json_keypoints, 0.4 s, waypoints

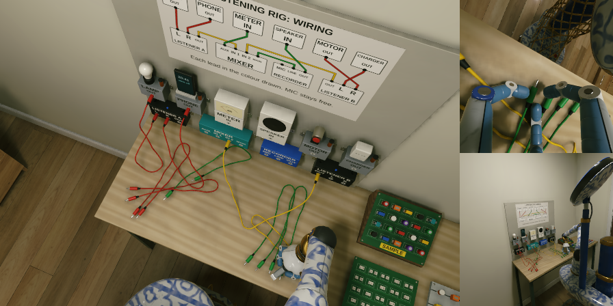R 368 -215 10, -36 22 -90, 8 97 21, 26, tips 0 -21 132, 18 10 132, -18 10 133. Base. Camera 199 -93 1282, 35 13 -93, 38 -92 1
{"arm": {"points": [411.8, -241.8, 118.9, 366.5, -237.4, 5.5, 369.9, -192.6, 15.2], "thumb": [0.0, -20.9, 132.3], "index": [18.2, 10.3, 132.4], "middle": [-18.3, 10.3, 132.6]}, "base": [0.0, 0.0, 0.000]}

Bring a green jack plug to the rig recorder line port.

{"arm": {"points": [418.2, -221.7, 116.2, 375.4, -239.2, 3.2, 358.1, -198.5, 12.4], "thumb": [0.0, -20.1, 132.2], "index": [17.5, 10.2, 132.3]}}
